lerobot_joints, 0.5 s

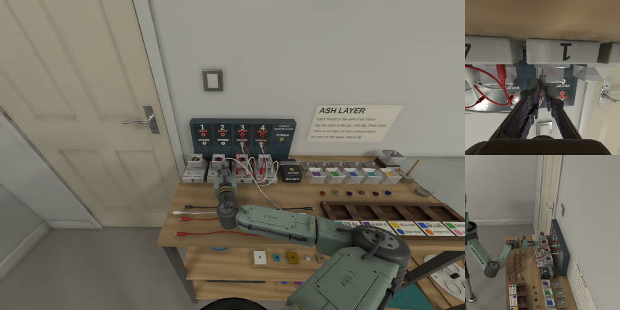R joints 65 83 -110 135 -20 -64 -83, 785 54 882, 99 14 -5, -14 99 -1, 10. Torso joints 598. Base. Camera 244 2 1343, 81 1 -59, 2 -100 0
{"j1.pos": 65.2, "j2.pos": 82.7, "j3.pos": -109.9, "j4.pos": 135.1, "j5.pos": -20.3, "j6.pos": -64.2, "j7.pos": -82.6, "grip.pos": 9, "t1.pos": 598.4, "forward.pos": 0.0, "left.pos": 0.0, "turn_left.pos": 0.0}

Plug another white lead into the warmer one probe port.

{"j1.pos": 65.2, "j2.pos": 81.7, "j3.pos": -111.1, "j4.pos": 134.5, "j5.pos": -21.9, "j6.pos": -64.0, "j7.pos": -82.2, "grip.pos": 0, "t1.pos": 598.5, "forward.pos": 0.2, "left.pos": 0.0, "turn_left.pos": 0.0}
